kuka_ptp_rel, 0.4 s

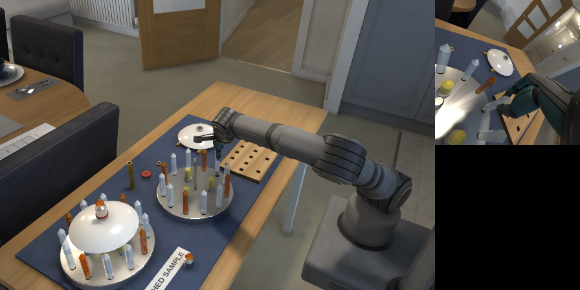R joints -66 50 -78 99 21 48 53, 527 -6 942, 0 -1 -100, 49 -87 1, 6, tips 13 26 105, 14 51 106, 5 38 53. Torso joints 509. Base. Camera 143 774 1607, 36 -72 -59, -88 -47 4

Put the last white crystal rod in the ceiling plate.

PTP_REL {A1 0.14, A2 -0.03, A3 0.17, A4 0.51, A5 0.08, A6 -0.59, A7 -0.18}
GRIP(0.0)
SET_thumb({thumb_x 1.1, thumb_y -0.6, thumb_z 0.1})
SET_index({index_x -1.1, index_y 0.0, index_z 0.0})
